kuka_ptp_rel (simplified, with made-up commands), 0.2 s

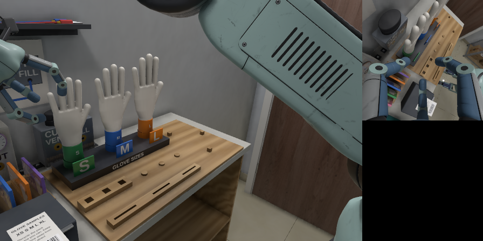R joints -28 43 51 142 -98 28, 564 135 242, 0 -64 -77, -100 -3 2, 58, tips 0 -37 147, 32 19 147, -32 19 146. Torso joints 276. Camera 83 372 424, 50 -77 -40, -82 -57 7

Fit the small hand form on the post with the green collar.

PTP_REL {A1 -2.42, A2 -6.03, A3 8.81, A4 1.02, A5 0.64, A6 3.67}
GRIP(57.9)
